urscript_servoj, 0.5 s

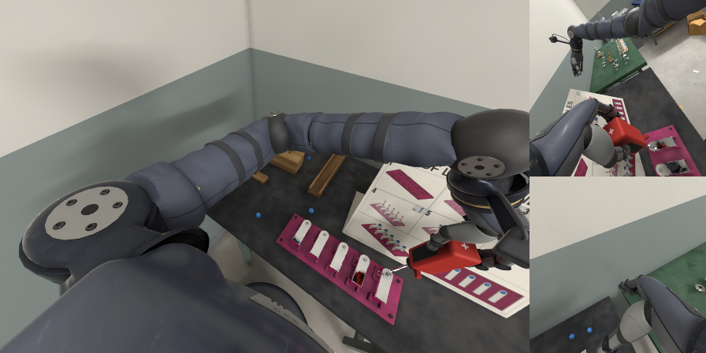R joints 52 62 -12 56 72 -71 36, 617 -614 1127, 38 57 -73, 70 -69 -17, 96, tips 15 -12 123, 21 106 124, 4 106 125, -13 107 122, -28 104 102. L joints 79 0 -66 104 72 -80 20, 371 -177 1135, -1 0 -100, -20 98 0, 36, tips 15 -20 124, 24 -72 125, 6 -71 125, -10 -43 56, -22 -42 51. Torso joints 755. Base. Head 35 52. Camera 112 42 1459, 50 35 -79, 57 -82 0
servoj([0.9034, 1.0869, -0.2174, 0.9794, 1.2483, -1.2369, 0.6366]) # right
rq_move(0) # right
set_thumb([0.015, -0.012, 0.123]) # right
set_index([0.021, 0.106, 0.124]) # right
set_middle([0.004, 0.106, 0.125]) # right
set_ring([-0.013, 0.107, 0.122]) # right
set_little([-0.028, 0.104, 0.102]) # right
servoj([1.3778, 0.0076, -1.1589, 1.8156, 1.2516, -1.4023, 0.3444]) # left
rq_move(159) # left
set_thumb([0.015, -0.020, 0.124]) # left
set_index([0.024, -0.072, 0.125]) # left
set_middle([0.006, -0.071, 0.125]) # left
set_ring([-0.010, -0.043, 0.056]) # left
set_little([-0.022, -0.042, 0.051]) # left
set_torso([0.755])
set_base([0.000, 0.000, 0.0000])
set_head([0.6106, 0.9097])

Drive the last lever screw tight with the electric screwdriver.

servoj([0.9025, 1.0873, -0.2166, 0.9797, 1.2494, -1.2368, 0.6362]) # right
servoj([1.3793, -0.0008, -1.1576, 1.7992, 1.2617, -1.3987, 0.3205]) # left
rq_move(199) # left
set_thumb([0.019, -0.053, 0.114]) # left
set_index([0.022, -0.055, 0.121]) # left
set_middle([0.006, -0.055, 0.119]) # left
set_ring([-0.010, -0.043, 0.055]) # left
set_little([-0.021, -0.042, 0.051]) # left
set_base([0.000, 0.000, 0.0001])
